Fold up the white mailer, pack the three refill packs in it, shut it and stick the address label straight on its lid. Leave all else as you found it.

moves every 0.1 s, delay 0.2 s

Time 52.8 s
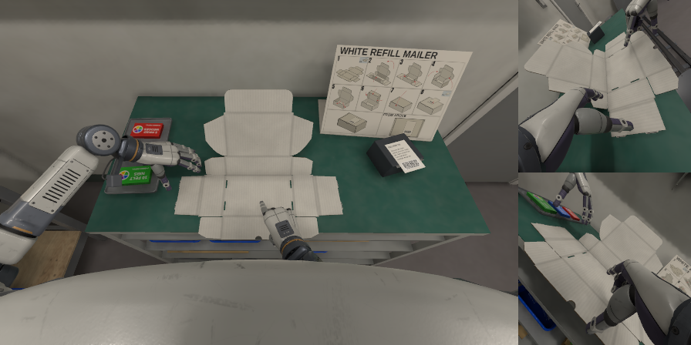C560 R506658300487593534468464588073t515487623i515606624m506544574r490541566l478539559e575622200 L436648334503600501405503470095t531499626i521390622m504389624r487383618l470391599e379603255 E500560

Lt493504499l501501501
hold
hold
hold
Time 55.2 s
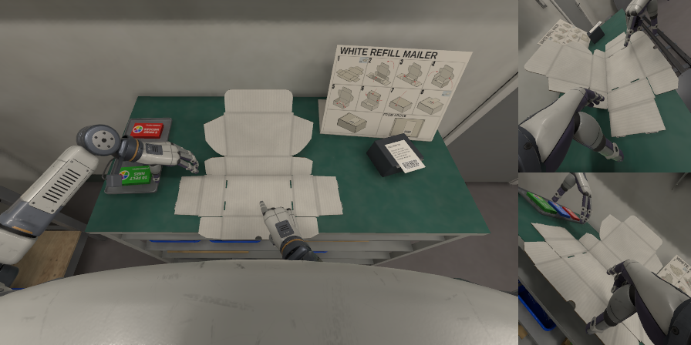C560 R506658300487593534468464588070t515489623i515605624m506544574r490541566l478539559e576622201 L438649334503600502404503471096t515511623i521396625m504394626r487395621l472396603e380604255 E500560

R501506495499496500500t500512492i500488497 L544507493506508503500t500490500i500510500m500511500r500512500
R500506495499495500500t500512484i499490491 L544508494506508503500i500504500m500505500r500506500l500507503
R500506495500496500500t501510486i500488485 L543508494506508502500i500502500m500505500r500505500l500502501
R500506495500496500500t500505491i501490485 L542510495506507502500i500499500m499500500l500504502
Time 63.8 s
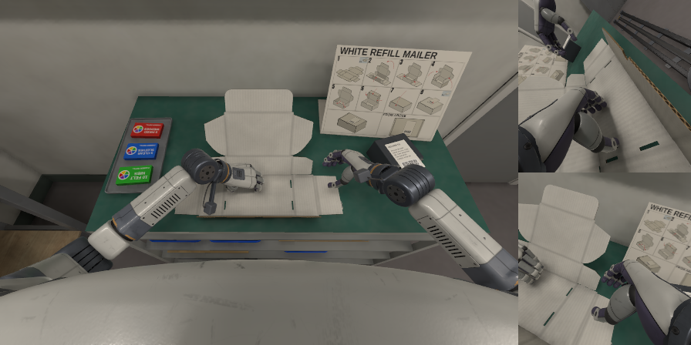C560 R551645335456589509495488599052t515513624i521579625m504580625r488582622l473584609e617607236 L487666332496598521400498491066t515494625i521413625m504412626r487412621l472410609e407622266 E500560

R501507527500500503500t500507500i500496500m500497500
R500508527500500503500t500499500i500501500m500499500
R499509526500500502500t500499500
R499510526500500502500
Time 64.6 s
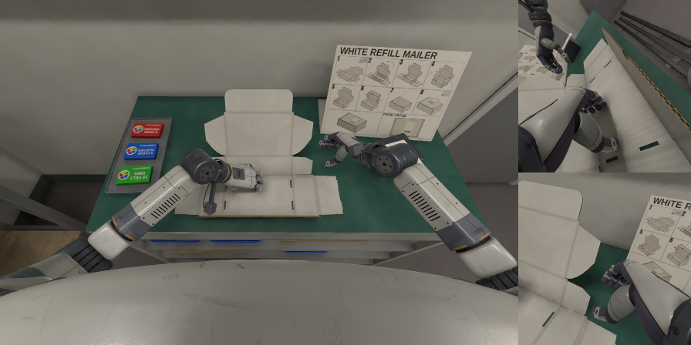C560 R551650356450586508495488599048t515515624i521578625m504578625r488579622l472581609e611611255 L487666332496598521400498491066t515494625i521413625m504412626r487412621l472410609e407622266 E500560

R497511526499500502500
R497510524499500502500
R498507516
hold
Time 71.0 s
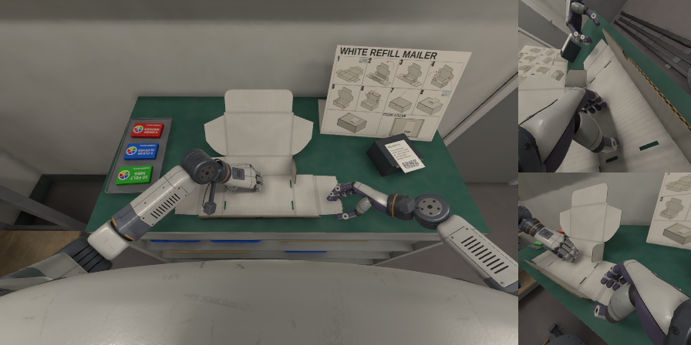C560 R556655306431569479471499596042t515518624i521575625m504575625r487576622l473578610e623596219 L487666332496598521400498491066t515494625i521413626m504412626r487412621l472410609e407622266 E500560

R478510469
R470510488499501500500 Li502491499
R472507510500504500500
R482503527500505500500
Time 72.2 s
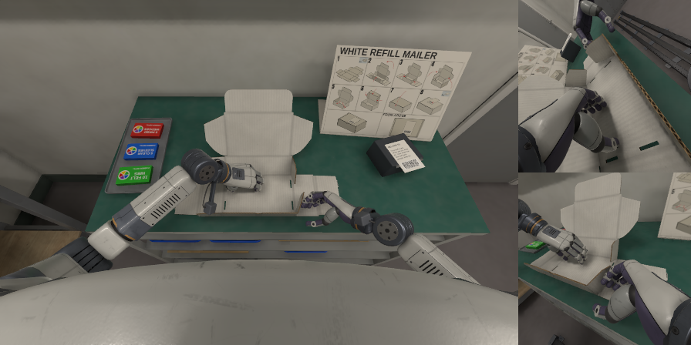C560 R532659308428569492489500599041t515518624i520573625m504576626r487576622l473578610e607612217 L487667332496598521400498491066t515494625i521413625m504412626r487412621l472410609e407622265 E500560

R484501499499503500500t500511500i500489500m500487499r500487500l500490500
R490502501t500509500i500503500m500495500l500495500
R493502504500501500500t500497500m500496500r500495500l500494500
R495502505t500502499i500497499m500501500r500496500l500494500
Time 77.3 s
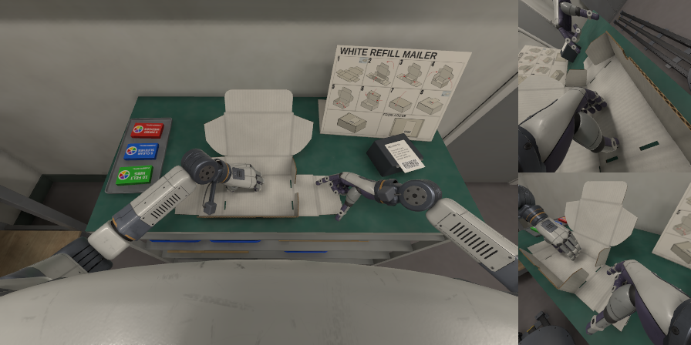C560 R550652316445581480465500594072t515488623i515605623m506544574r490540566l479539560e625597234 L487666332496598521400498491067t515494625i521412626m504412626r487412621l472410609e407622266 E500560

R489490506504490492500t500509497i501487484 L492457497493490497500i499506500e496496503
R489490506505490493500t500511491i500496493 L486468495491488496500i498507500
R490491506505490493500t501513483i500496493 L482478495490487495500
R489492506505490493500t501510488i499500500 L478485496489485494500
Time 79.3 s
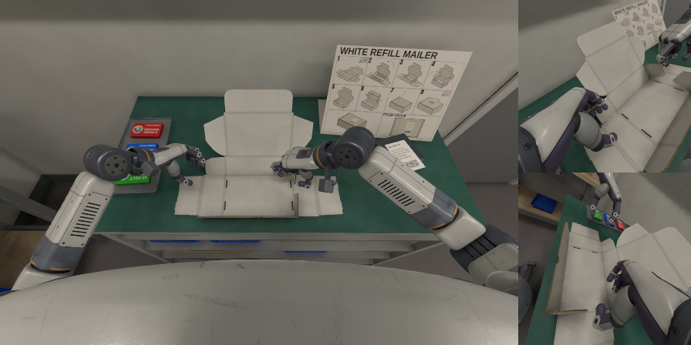C560 R519644327497600495410499543030t516516607i516578607m506544574r490540566l478539559e605610269 L451641333540591494465509407048t515484624i521422625m504421625r487421621l472419609e395619239 E500560

R481516502506489498500 L487509520501483496500
R481522502505489498500 L491512526501486496500t500501500
R482526501504489498500 L495514533501490496500
R483530500504490499500 L500517541500494496500
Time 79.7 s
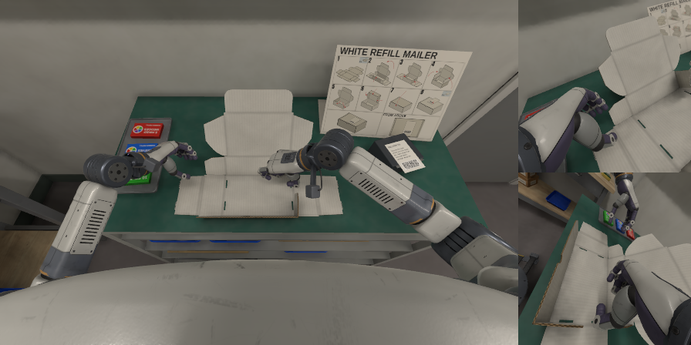C560 R511650328501600502404500529030t516516607i516578607m506544574r490540566l478539559e599613273 L446645342546589506489512401048t515485624i521422625m504422625r487421621l472419609e401623237 E500560

R484533500505490499500 L504519547499497495500
R488535500504493500500 L506521551498499495500e520504547
R493533500502496500500 L507520549498500496500
R498522499501498500500 L506513532
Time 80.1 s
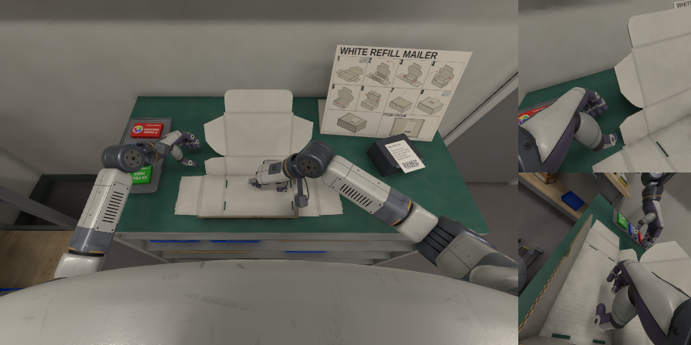C560 R505663328502600508401500516030t516516607i516578607m506544574r490540566l478539559e593616274 L447652360552585507495511401048t515485624i521422625m504422625r487421621l472419609e408625252 E500560

R499509500 L502505513
hold
hold
hold
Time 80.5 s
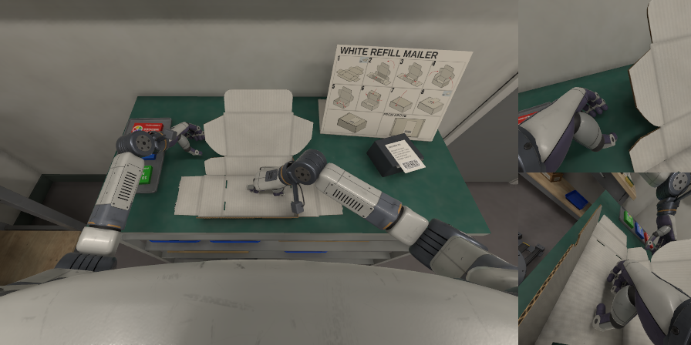C560 R504669328502600509401500514030t516516607i516578607m506544574r490540566l478539559e592617273 L448656368553584506495510401048t515485624i521422625m504422625r487421621l472419609e411625260 E500560

hold
hold
R500499499
hold
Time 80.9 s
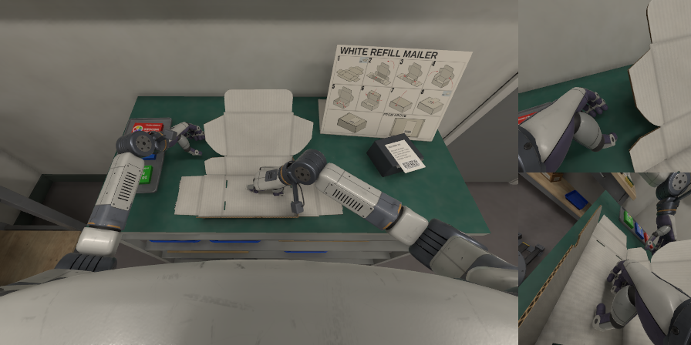C560 R504669328502600509401500514030t516516607i516578607m506544574r490540566l478539559e592617273 L448656368553585506495510401048t515485624i521422625m504422625r487421621l472419609e411625260 E500560

hold
R500500500
hold
hold
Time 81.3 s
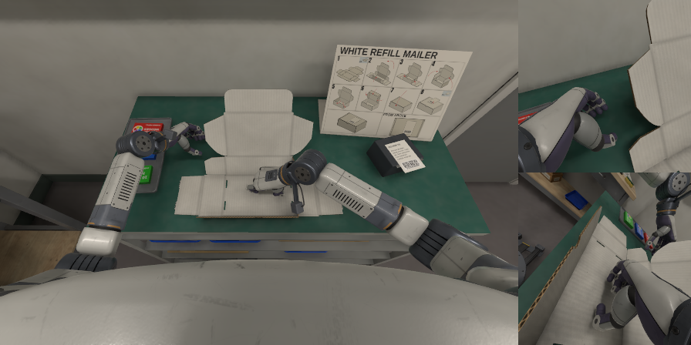C560 R504669328502600509401500514030t516516607i516578607m506544574r490540566l478539559e592617273 L448656368553585506495511401048t515485624i521422625m504422625r487421621l472419609e411625260 E500560

R500506499 L505504501497500492500
R500513499 L511508501494500485500
R500515499499500500500 L513511502493501482500
R500511500 L513511500493501482500
R501511500 L510510492494501482500
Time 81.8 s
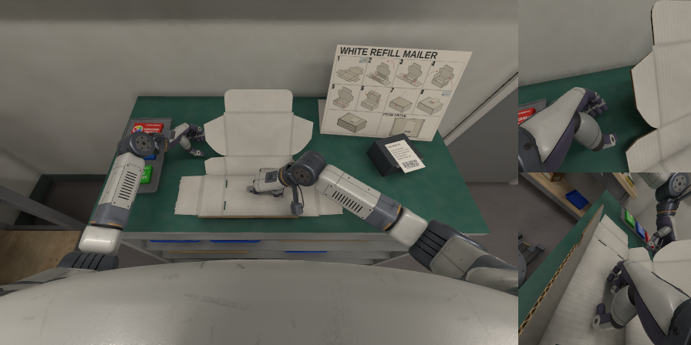C560 R504672328501600509401500514029t516516607i516577607m506544574r490540566l478539559e592618273 L451657368564577502496506400048t515485624i521422625m504422625r487421621l472419609e413625262 E500560

Ri499501501 L508507483496500484500
L505505474498500488500
L506502470499500492500
Rt501499501 L512500469499500495500t500501500
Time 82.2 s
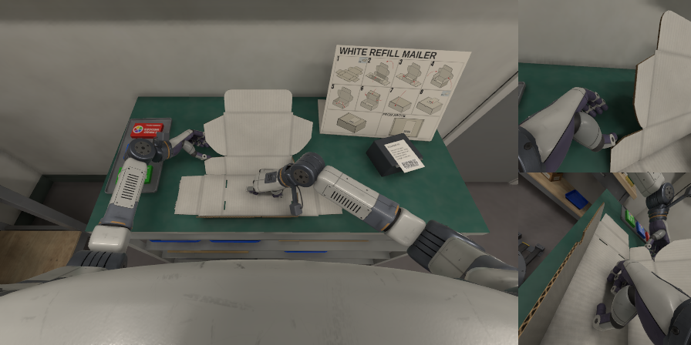C560 R504672328502600509401500514029t515516607i516577606m506544574r490540566l478539559e591618273 L456660364580560497495500400047t515484624i521422625m504422625r487421621l472419609e416627259 E500560

Ri499502502 L519499473500500497500
L526499482500500497500
L531500492
Ri499503502 L530500500499500498500t501502500
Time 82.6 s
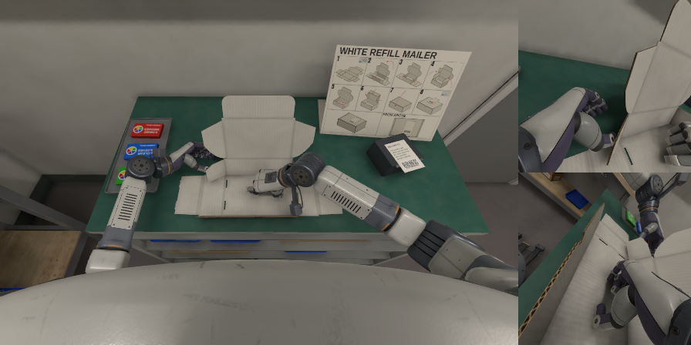C560 R504672328502600509401500514029t516516607i516577607m506544574r490540566l478539559e591618274 L462659352584555496495501400047t515483624i521422625m504422625r487421621l472419609e418630248 E500560

L525501504t501495500i500506500m500506500r500506500l500505500
Ri499503503 L516501503t501489500i500512500m500512500r500512500l500512500
L509501501t501488500i500512500m500512500r500512500
L505501499t501504500i500512500m500512500r500512500l500511500
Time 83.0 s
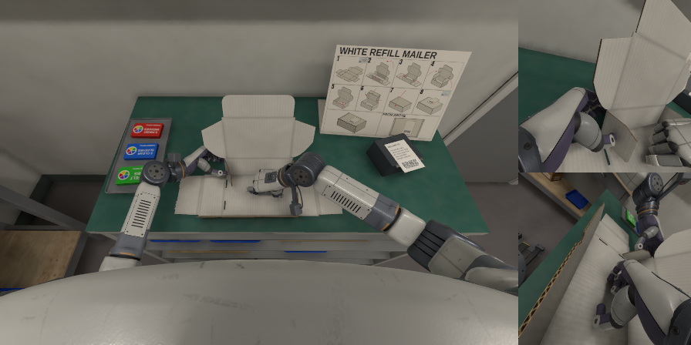C560 R504672328502600509401500514029t516516607i516577607m506544574r490540566l478539559e591618274 L473659351585553496495500400043t514483624i521424625m504425625r487424622l472421609e423631248 E500560

R501511500t501499500i499504503 L504501499t501500500i500502500m500499500r500504500l500505500
L503501499t501494498i500502498m500498499
Ri499505503 L503501499t501487498i500499499m500497499r500499500
L503501499t501487498i500504499m500503499r500503500l500503500
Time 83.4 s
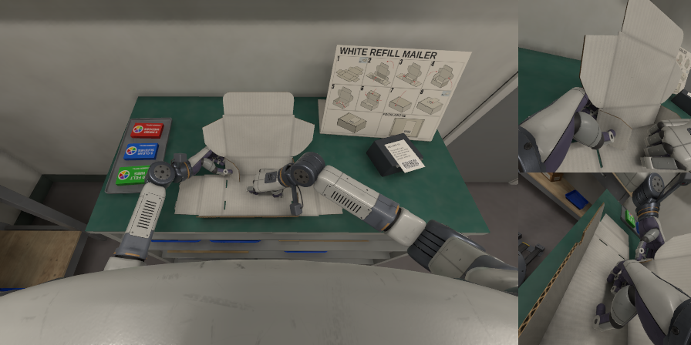C560 R504672328501600509401500514029t516516607i516577607m506544574r490540566l478539559e591618273 L475659350585553496495500400029t515480624i521435626m504436625r487437622l472433609e423631247 E500560

L503501499t501491499i500506499r500503500
Ri499506503 L503501499i500509498m500503500
L503501498t500494499i500509498m500503500r500502500l500502500
L503501498t501493498i500509498m500503499r500502500l500502500
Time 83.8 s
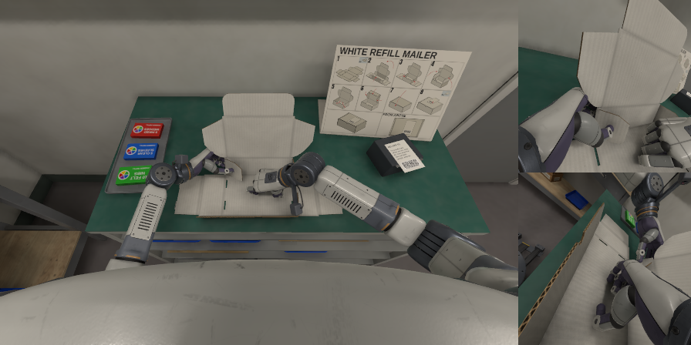C560 R504672328501600509401500514029t516516607i516576607m506544574r490540566l478539559e591618273 L476659349585553496496500400018t515468623i521435625m504436624r487438622l472436609e424632245 E500560

Ri498507503 L503502498t501492498m500504500r500503500l500503500
L503502498t501491498i500507499m500504500r500503500
L503502498t501492498i500506499m500503500l500502500
Ri498508503 L503501498t501492497i499508498m500503499r500502500l500502500
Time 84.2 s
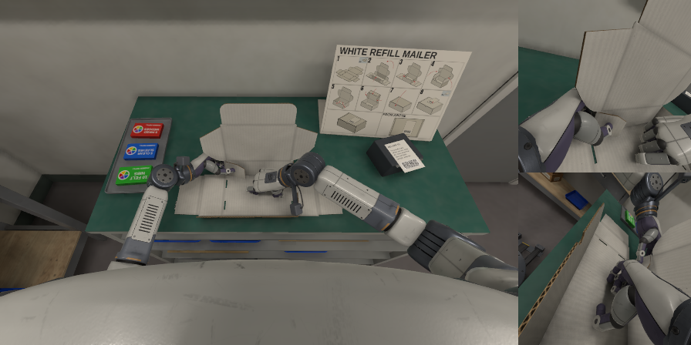C560 R504672328501600509401500514029t516516607i516577607m506544574r490540566l478539559e591618273 L477659348585553496496500400008t515463622i521441624m504439624r487441622l472439609e424632244 E500560

L502501499t501494498i499506498r500502500l500502500
Rt502499500 L500501501t500499499i500502499m500501500r500501500l501500500
L498501504t500502500i501498500m500498500r500498500l500497500
Ri498508503 L496501505t501504500i501496500m500495500r500495500l500495500
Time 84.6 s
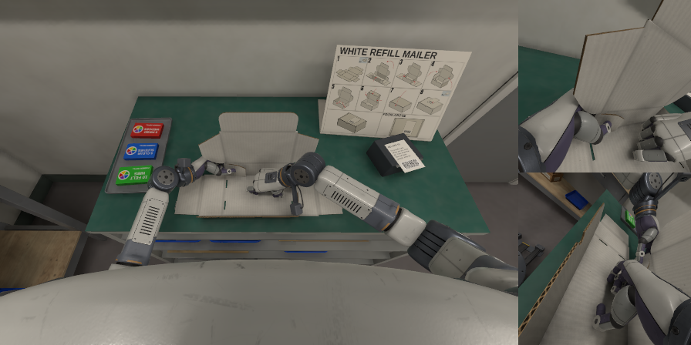C560 R504672328501600509401500514030t516516607i516577607m506544574r490540566l478539559e591618273 L477659347585553496496500400004t514461621i520442624m504442624r487443622l472441609e424632243 E500560

L493501506t500505500i500494500m500493500r500493500l500493500
L490501506t500517502i500486501m500486501r500486500l501488500
Rt502499501i498508504 L487500507501500501500t500520502i499485500m500488501l500489500
L482500507502500502500t500521502i500487501m500491501r500490500l500489500
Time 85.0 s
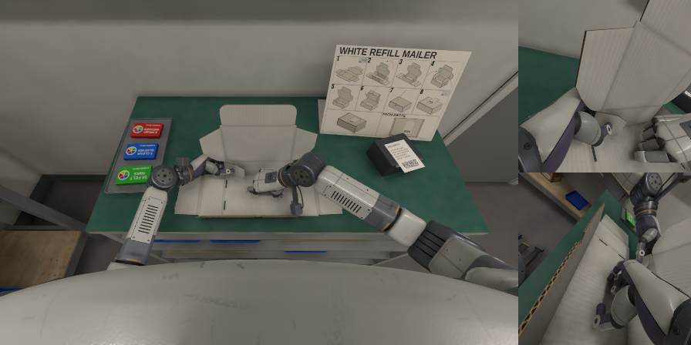C560 R504672328501600509401500514029t516516607i516578607m506544574r490540566l478539559e591618273 L476659348585553496495500400013t515465622i521437624m504438624r487439622l472436609e424632244 E500560

L477499506502500502500t500508501i500496500r500494500
L471499501502500503500t500500501i500501501
L465497495502500504500t500495500m500499500
Ri498509503 L458495486501500505500
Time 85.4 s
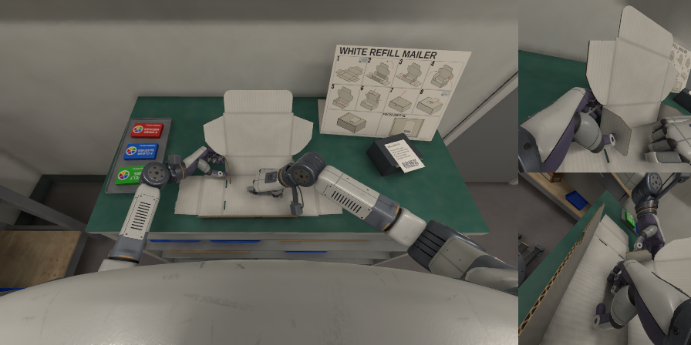C560 R504672328501600509401499514030t516516607i516578607m506544574r490540566l478539559e591618273 L468658350584555497495502400047t515486624i521422625m504425625r487425622l472423610e419630245 E500560

L455494481500500506500t500498500i500501500e476492478
L470496485
L489499495
hold
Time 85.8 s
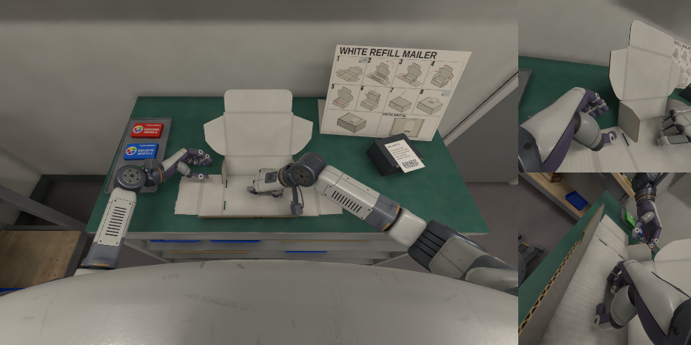C560 R504672328501600509401499514030t516516607i516578607m506544574r490540566l478539559e591618273 L451656344579561499495504400042t515482624i521425626m504425625r487424622l472422610e410628238 E500560

Rt501498500
hold
hold
Ri498508504
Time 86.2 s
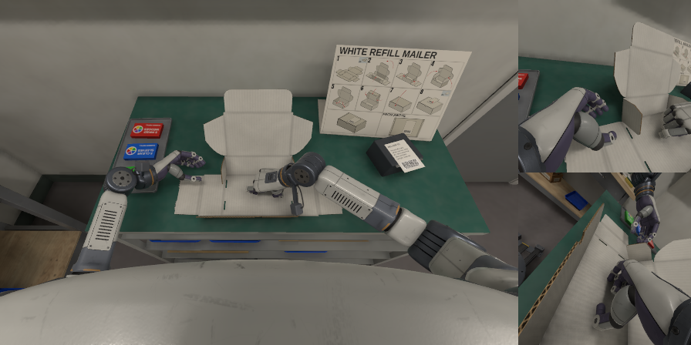C560 R504672328500600509401499514030t516516607i516578607m506544574r490540566l478539559e591618273 L450656343579561498495503400042t515482624i521425626m504425625r487424622l472422610e410627238 E500560

L499502502
hold
hold
hold
L493500480500505502500
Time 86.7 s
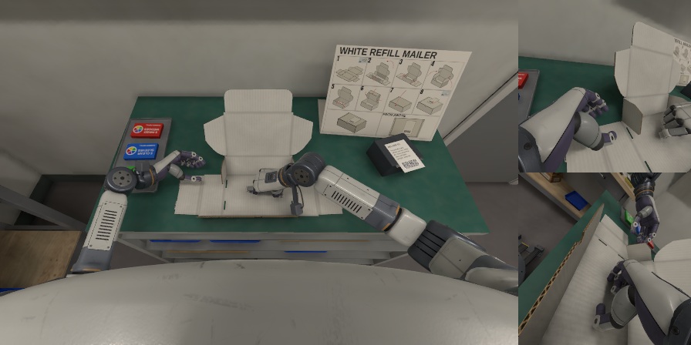C560 R504671328500600509401499514030t516516607i516578607m506544574r490540566l478539559e591618273 L450656343579561498495503400042t515482624i521425626m504425625r487424622l472422610e410628238 E500560

L486499459499509504500
L482499447499511505500
L484498446499512505500
L486499447499512505500
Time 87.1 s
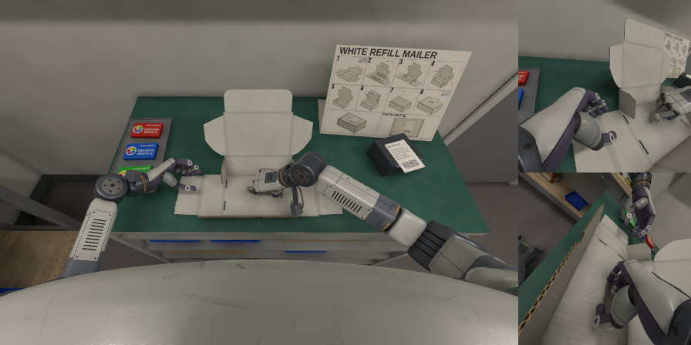C560 R504671328500600509401499514030t516516607i516578608m506544574r490540566l478539559e591618273 L446656329576565490485502401042t515482624i521425626m504425625r487424622l472422610e404624229 E500560

L489500447499511504500
L494503447499510502500
Ri498508503 L501506447499509501500
L510509452499507501500
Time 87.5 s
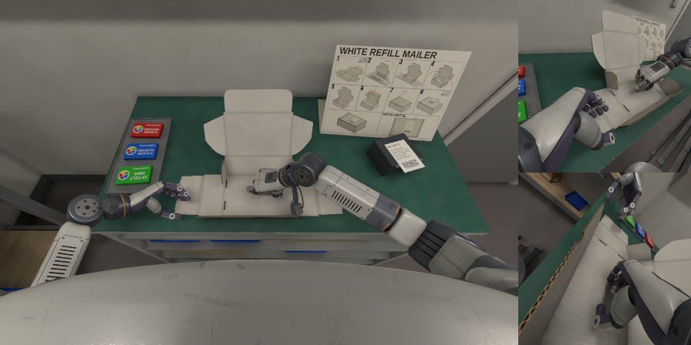C560 R504671328500600509401499514030t516516607i516578608m506544574r490540566l478539559e591618273 L441655306569569479471501404042t515482624i521425626m504425625r487424622l472422610e397616213 E500560

L518510460e513491468
L526510479
L530509499500498500500
L524506519500496500500
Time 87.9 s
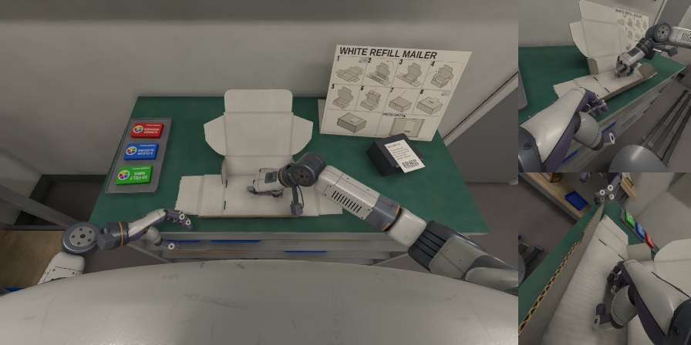C560 R504672328500600509401499514030t516516607i516578608m506544574r490540566l478539559e591618273 L446658290567570475465500406042t515482624i521425626m504425625r487424622l472422610e400612202 E500560

L514501532500494500500
L510498538500491500500
L514497536500488499500
L521497528500487500500
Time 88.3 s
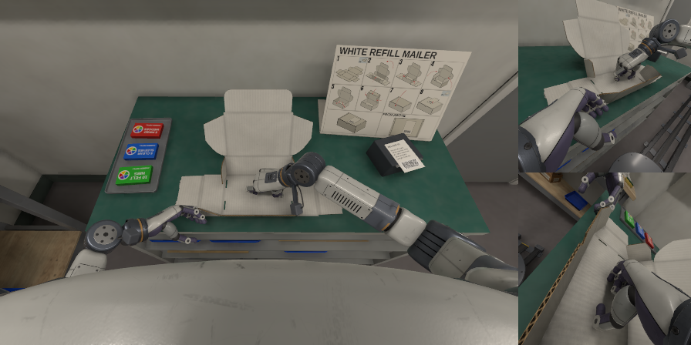C560 R504672328500600509401499514030t516516607i516578607m506544574r490540566l478539559e591618273 L455660300569570481473500404042t515482624i521425626m504425625r487424622l472422609e406618206 E500560

L528498519500488500500m500499501e532513500
L530499509500490500500
L530501502500492500500t500494500i500506500m500505500r500506500l500505500
L525501498500494500500t500488500i500512500m500513500r500512500l500511500
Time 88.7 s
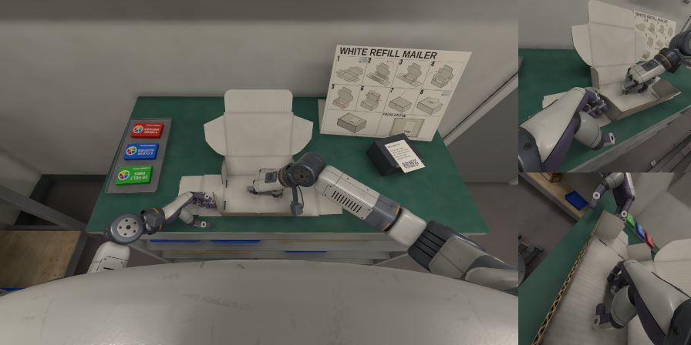C560 R504672328500600509401499514030t516516607i516578607m506544574r490540566l478539559e591618273 L464659308571569491488500401041t515482624i521427625m504424625r487424622l472422610e414622208 E500560

L519501498500496500500t500488500m500513500r500512500l500511500e513501493
L513502500499498500500t500489500i501503500m500512500r500511500l500511500e501500498
L508502503t501498499i500500499m500498499r500504500l500505500e496500502
L506501504500499500500t501496498i500501499m500497499e499501503
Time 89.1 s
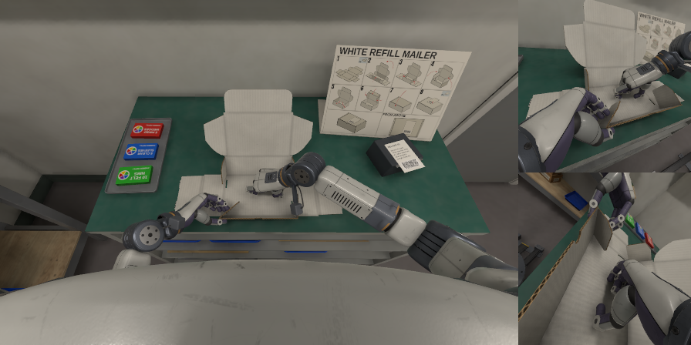C560 R504671328500600509401499514030t516516607i516578608m506544574r490540566l478539559e591618273 L474659307572570497496500400018t514471625i521437625m504438626r487437622l472434610e423624204 E500560

L505501504t501493498i500506499m500499499r500501500l500501500e503502502
L505501504t502489497i500509499m500505499r500505500l500505500e504502502
L504501505t502489497
L502502505t502490497i500506498
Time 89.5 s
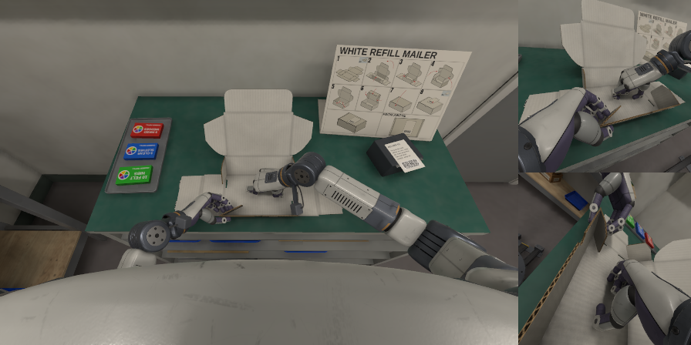C560 R504671328500600509401499514030t516516607i516578607m506544574r490540566l478539559e591618273 L476659308572570498496500400014t515467623i521439625m504437625r487440622l472438610e424624205 E500560

Ri499507503 L502501504t501492498i500505499m500502500
L502501504t501493498i500505498
Rt501499500 L502501504t501492498i500506498m500502500r500501500
L503501505t502490497i500507498m500503499r500502500l500501500
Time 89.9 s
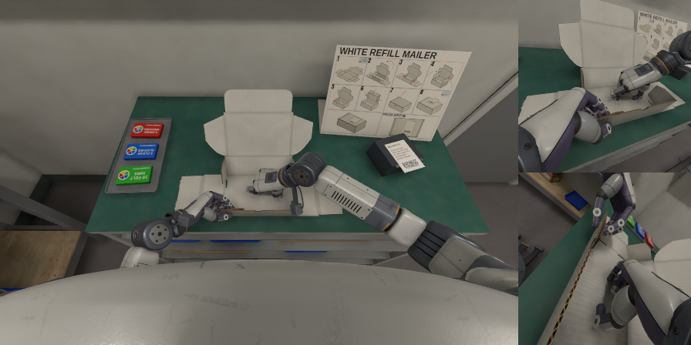C560 R504672328500600509401499514030t516516607i516578607m506544574r490540566l478539559e591618273 L477659309572570498497500400005t515462622i521443624m504440624r487443622l472442610e424625206 E500560

Lt501492498i500505499m500502500r500501500
L500501503t500498499i500502499m500499500
L498501501t500501500i500499500m500497501r500497500l500498500
L496501501500501500500t500504500i500497500m500495500r500495500l500496500
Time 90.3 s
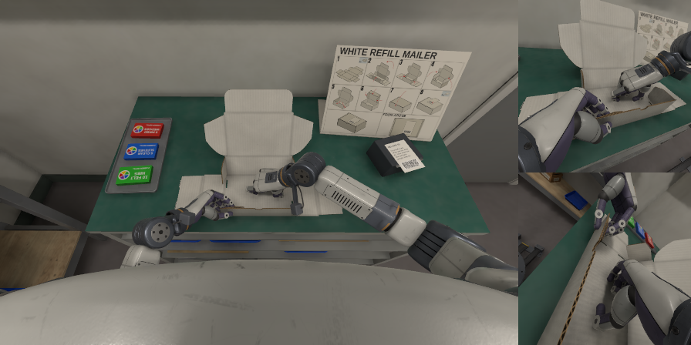C560 R504672329501600509401499514030t516516607i516578607m506544574r490540566l478539559e592618273 L477659310572570498497500400004t515462622i521443625m504443624r487445622l472442610e425625207 E500560

Rt500499501 L493500500t500505500i500495500m500494500r500493500l500493500
L490500500500502500500t500516501i500484500m500487500r500488500l500486500
L487500500499502500500t500518501i499482500m500488501
L483501501499503500500t500517501i499483500r500490500l501490500
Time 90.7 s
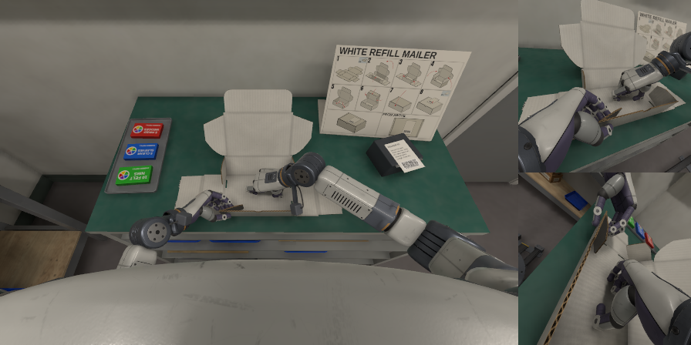C560 R504672328500600509401499514030t516516607i516578607m506544574r490540566l478539559e591618273 L474659309572570497495501400019t515470623i521436625m504435624r487437622l472435610e422625207 E500560

L479501501500504500500t500505501i500495501r500493500l501494499
L475500502500506500500t500499500i500502500
L473498504500507502500t500496500i500505500m500499500
L470494509501510505500i500503500l500499500
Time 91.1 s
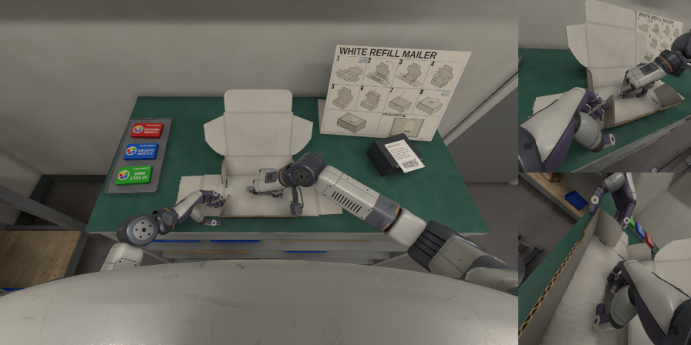C560 R504672328500600509401499514030t516516607i516578607m506544574r490540566l478539559e591618273 L466659309571570493489500401044t515483624i521423625m504426625r487426622l473424609e412622209 E500560

L467489514502512508500e468493525
L464485519502514510500
L466485519502514511500
L477489514501509508500
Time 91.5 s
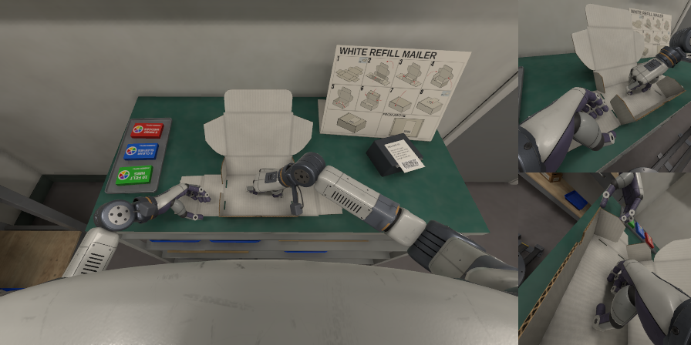C560 R504672328501600509401499514030t516516607i516578607m506544574r490540566l478539559e591618273 L453655313562577484474501403040t515481624i521425625m504426625r487426622l473423609e400619218 E500560

hold
Rt500499500
hold
hold
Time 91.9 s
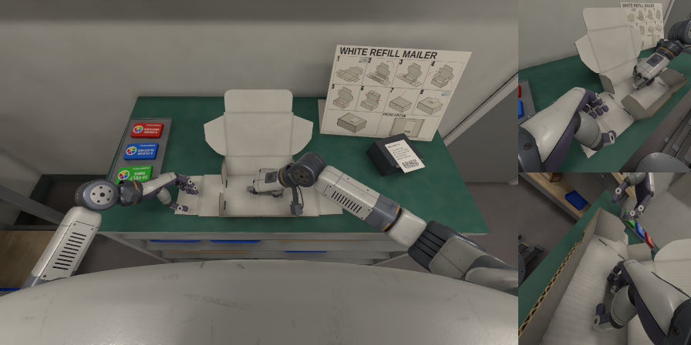C560 R504672328501600509401499514030t516516607i516578607m506544574r490540566l478539559e591618273 L447652316555581480466500406040t515481624i521425625m504426625r487426622l473423609e394617224 E500560

Ri499506503
L499501502
Lt500503501i500496501m500504498r500501499
Lt500513502i498485502m500519487r501513494l501506499
Lt500523501i496477500m501527471r502530476l504524491
Lt501526499i495477498m502525456r502533456l507538470
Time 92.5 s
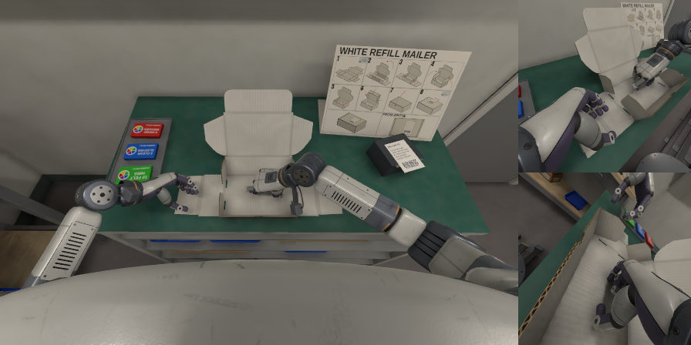C560 R504672328500600509401499514030t516516607i516578607m506544574r490540566l478539559e591618273 L447652316555581480466500406042t515482625i521423626m504428624r487426621l473423609e394617224 E500560

Lt500520497i496483496m502513467r503519457l505530456
Lm501502482r502506471l503514462
Lm500501493r500500489l500501482
Lm500500495r500501494l501500495
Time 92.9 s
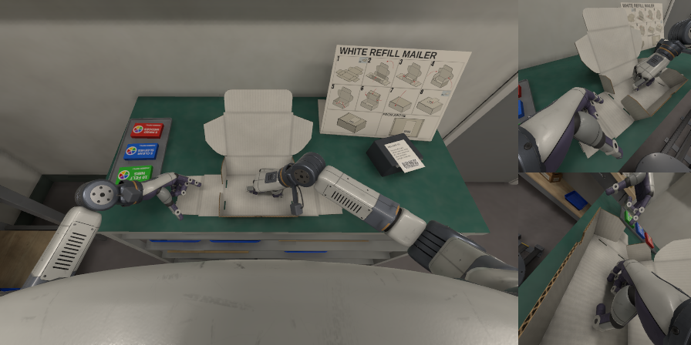C560 R504672328500600509401499514030t516516607i516578607m506544574r490540566l478539559e591618273 L447652316555581480466500406070t515511623i515396624m506456579r490460573l479462567e394617224 E500560

Lr500500496l500499497
hold
hold
hold
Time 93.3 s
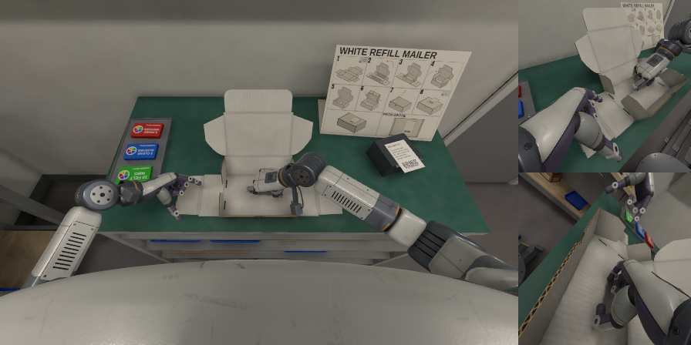C560 R504672328500600509401499514030t516516607i516578607m506544574r490540566l478539559e591618273 L447652316555581480466500406072t515513623i515395623m506456574r490460566l478461560e394617224 E500560

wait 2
R501493500 L498502504502507502500t500492502i500515502
R501476500 L497503507505514505500t500488502i500519497
R502462501t500501500i500501501 L496503509506517507500t500488501i500517494
R506459500499499500500t500501500i501496498 L496503507506517507500t500489499i501514483
R514462498498498500500i501494498 L496502506506517507500t500491493i500506489
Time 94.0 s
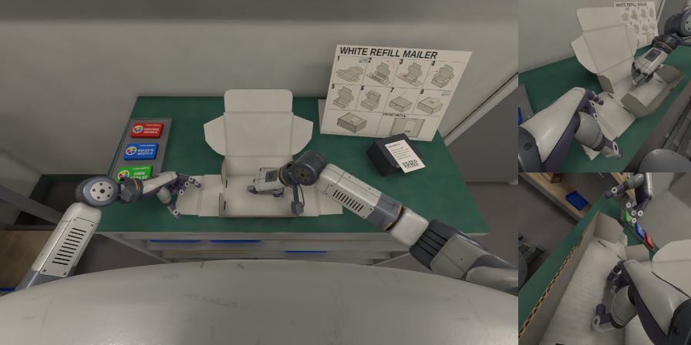C560 R504665327501600508401500514034t516515607i515584610m506544574r490540566l478539559e593616274 L447652317549584477455502411055t515504625i515411623m506456574r490460566l478461560e391616229 E500560

R522467498497498500500i501496498 L497503507506517507500t500489487i500504493
R530476498496497501500i500498499 L497503507506517507500t501489484i500501497
R536481498495496501500 L496503507506517507500t501491495i501505497r500499499
R540488497496496501500 L496503506506517507500t500491503i502511495m500500497r500500498l500500498
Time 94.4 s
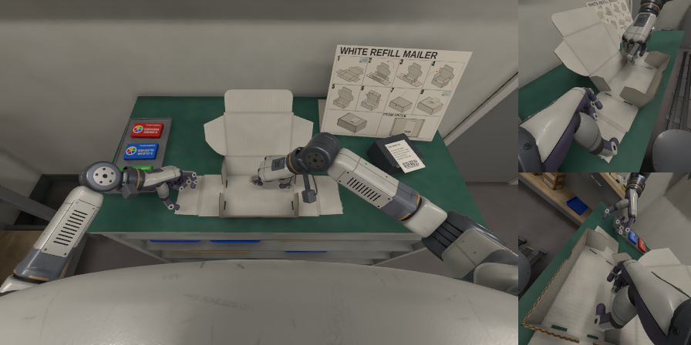C560 R511651327501600506401500512030t516516607i516578608m506544574r490540566l478539559e601610276 L444654320534591475435503424037t515490616i515420610m506456574r490460566l478461560e388614238 E500560

R542493497497496502500e526485485 L496504506506517506500t500500499i500500499m500501500r499500500l501500500
R544499498498497503500 L496506505507517505500t500501494m500500501
R545503499498497503500 L495508504508516504500r500500501l500500501
R545506500499497503500 L495509503508516503500
